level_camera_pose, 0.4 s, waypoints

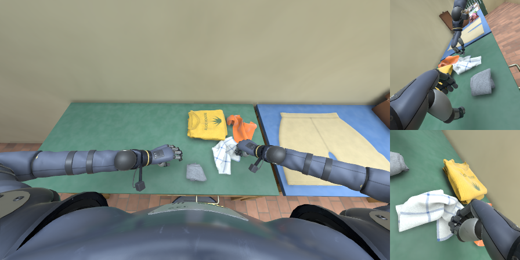R 240 672 264, -2 100 3, -60 -3 80, 0, tips 14 46 122, 22 52 126, 3 49 125, -13 51 121, -27 53 110. L -101 603 199, 23 97 11, -88 26 -39, 45, tips 15 -17 124, 21 -77 125, 4 -77 126, -13 -77 122, -28 -79 109. Base. Head 3 58. Camera 1529, 0 85 53, 100 0 0
R560668316498600503440497580000t500500500i500500500m500500500r500500500l500500500 L475651300523597511412526461045t500500500i500500500m500500500r500500500l500500500 B500500500 E500500

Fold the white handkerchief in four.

R561670315497600505444495583016t500486501i499511500m499512501r500512500l499510500 E499500
